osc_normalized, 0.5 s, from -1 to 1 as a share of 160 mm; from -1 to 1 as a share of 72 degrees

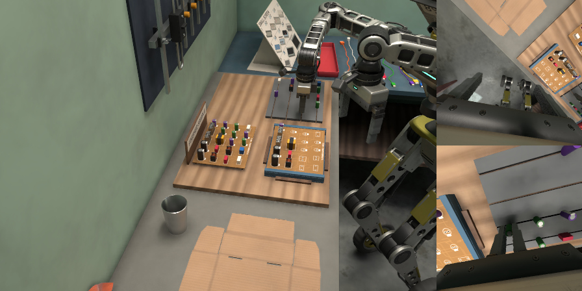R 357 -298 59, 0 0 -100, -52 -85 0, 13. L 490 191 326, 0 0 -100, 0 -100 0, 110. Base. Camera 1054 882 905, -23 -76 -60, -95 32 -3

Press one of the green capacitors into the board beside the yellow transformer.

[0.348, 0.440, 0.133, 0.000, 0.000, 0.000, 0.99, 0.000, 0.000, 0.000, 0.000, 0.000, 0.000, -1.00, 0.000, 0.000, 0.000]
